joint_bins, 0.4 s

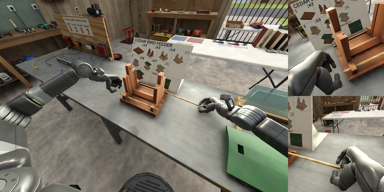R joints 59 58 -64 110 45 -41 87, 552 -170 20, 17 64 -75, 97 -24 1, 8, tips 18 31 106, 18 63 108, 6 43 74, -10 40 66, -22 40 59. L joints 62 68 -50 98 88 -60 15, 522 315 68, -8 -30 -95, -97 26 0, 8, tips 18 -30 106, 18 -63 108, 7 -43 74, -10 -40 66, -22 -39 59. Torso joints 231. Base. Head 16 40. Camera 124 24 480, 67 21 -71, 27 -96 -3

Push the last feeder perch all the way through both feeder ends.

128 128 128 128 128 128 128 0 128 131 128 128 123 128 128 128 128 128 128 128 128 128 128 128 128 128 128 128 128 128 22 128 128 128 128 128 128 128 128 128 128 128 128 128 128 128 128 128 128 128 128 128
